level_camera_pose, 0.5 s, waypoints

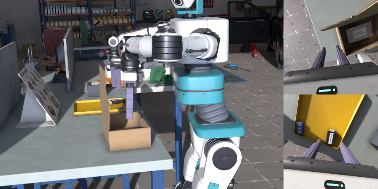R -164 450 2201, 0 100 -1, -37 1 93, 75. L -60 393 1392, -6 100 0, -3 0 100, 40. Base. Camera 1355, -1 22 97, 100 4 0
R459613800500600499463501593075 L485598598494600500497500600040 B500500500

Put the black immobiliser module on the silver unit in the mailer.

R458634799500600500465500594075
